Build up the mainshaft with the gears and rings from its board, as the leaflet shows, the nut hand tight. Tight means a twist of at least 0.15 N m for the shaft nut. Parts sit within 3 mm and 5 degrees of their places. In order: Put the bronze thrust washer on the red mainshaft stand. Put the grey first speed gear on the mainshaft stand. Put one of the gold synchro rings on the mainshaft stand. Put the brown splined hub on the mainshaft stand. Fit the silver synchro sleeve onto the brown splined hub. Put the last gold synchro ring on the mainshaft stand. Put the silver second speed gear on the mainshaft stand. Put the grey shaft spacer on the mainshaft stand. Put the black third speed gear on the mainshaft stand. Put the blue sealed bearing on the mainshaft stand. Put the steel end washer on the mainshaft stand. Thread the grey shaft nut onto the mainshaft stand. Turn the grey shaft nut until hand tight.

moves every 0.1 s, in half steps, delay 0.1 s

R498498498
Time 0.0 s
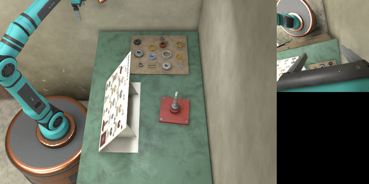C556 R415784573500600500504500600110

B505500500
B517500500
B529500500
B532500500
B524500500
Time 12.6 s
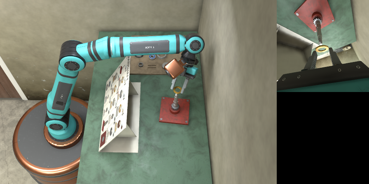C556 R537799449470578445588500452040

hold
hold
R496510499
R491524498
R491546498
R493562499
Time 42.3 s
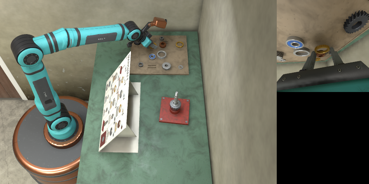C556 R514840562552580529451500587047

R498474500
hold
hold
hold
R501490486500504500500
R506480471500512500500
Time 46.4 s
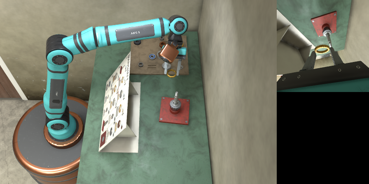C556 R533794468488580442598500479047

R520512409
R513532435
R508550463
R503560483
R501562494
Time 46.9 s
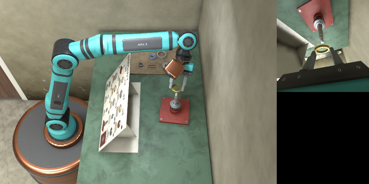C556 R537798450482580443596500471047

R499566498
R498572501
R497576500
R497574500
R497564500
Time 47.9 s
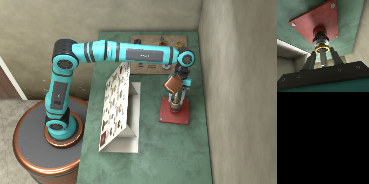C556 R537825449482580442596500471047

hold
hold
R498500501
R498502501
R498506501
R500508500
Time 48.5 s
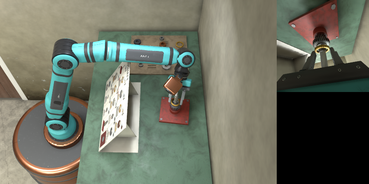C556 R537826449482580442596500471047

R499508498
R497508500
R497508500
R497508500
hold
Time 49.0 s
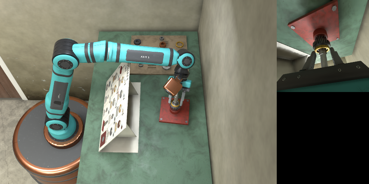C556 R537828449482580442596500471047

hold
hold
R497500500500500500514
hold
hold
hold
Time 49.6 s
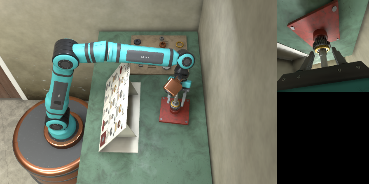C556 R537829449482580442596500471061

R501492504
R503484515
R507472530
R511456546
R510452566500494500500
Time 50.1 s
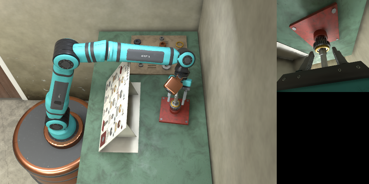C556 R538827452482580442596500471061

R506458584500486500500
R498472592502474499500
R492488589502464499500
R490498581502458499500
R492504574500456500500
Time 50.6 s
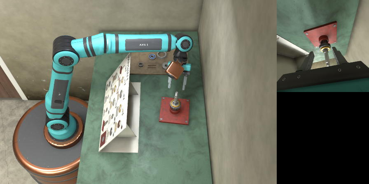C556 R539820469490580441599500484061

R492504569500456500500
R493504567502456499500
R493502562502456499500
R493502559502456500500
R494504557502454500497
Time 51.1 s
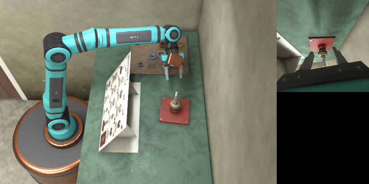C556 R538821484510580441598501517061

R494504555502454498500
R495504556502454498500
R492504556502456498500
R493504556502456500500
R493504554502456500500
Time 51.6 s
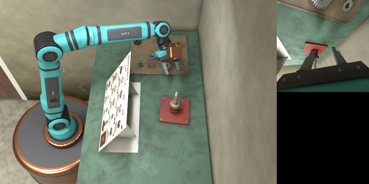C556 R537823497530580448587500550058

R493502554502456501497
R493504555501454498500
R493504556501454498500
R492504554501456498500
R492506556503456499500
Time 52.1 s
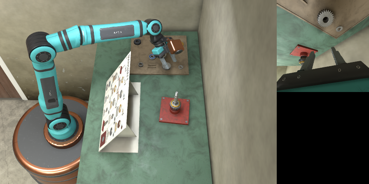C556 R536824510545580461565501576055

R492506556503456500500
R490506556503454500497
R489506558501454501500
R489508559500454500500
R491508562502456499500
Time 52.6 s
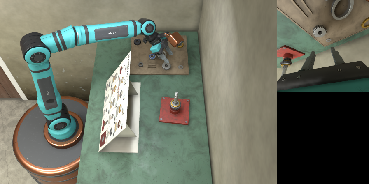C556 R534826523555581479535501594052

R489506564502456499500
R488508566503456501500
R486510568503454501500
R485512572503454501500
R483514578502456499500
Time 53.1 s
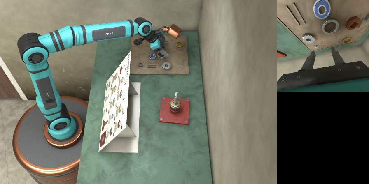C556 R532828537559581498502501600052

R482516586502456499500
R481520589502462500500
R481520585502472502500
R483518573502484502500
R488514554
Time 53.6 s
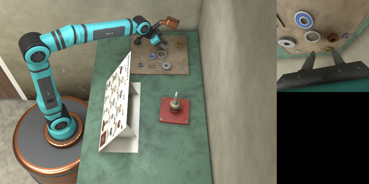C556 R529833556557581516472501596052

R490510538
R494504524
R494500514
R496498506
hold
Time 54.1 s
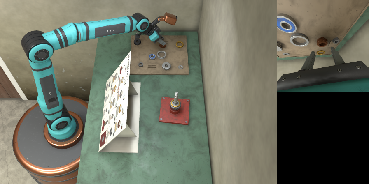C556 R527835565556581518469500595052

hold
R504506500
R508514502
R512528502
R512536502
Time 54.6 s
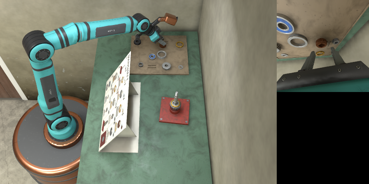C556 R528837565555581518469500595052

R508536502
R504530500
R500518498
R498510498
R498504498
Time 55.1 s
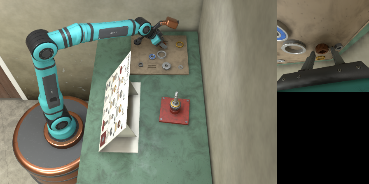C556 R530844566556581518469500595052

hold
hold
hold
R498496500500500500460
R498496500500500500460
R498498498500500498460
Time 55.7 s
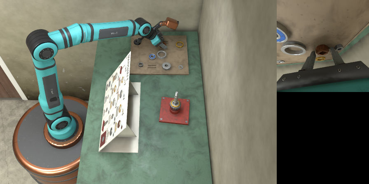C556 R530845566556581518469500595040

hold
R498496498
hold
R498488498
R498478498
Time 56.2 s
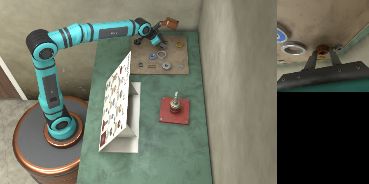C556 R530845566556581518469500595040

R498466498500500500500
R498458498
R498456498
R498464498
R498474498
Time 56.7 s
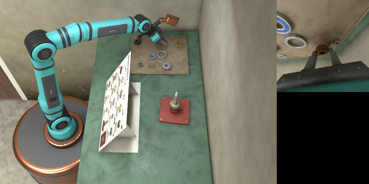C556 R530838566556581518469500595040

hold
hold
hold
R500490488500504500500
R502480472500508500500
R504464448500518500500
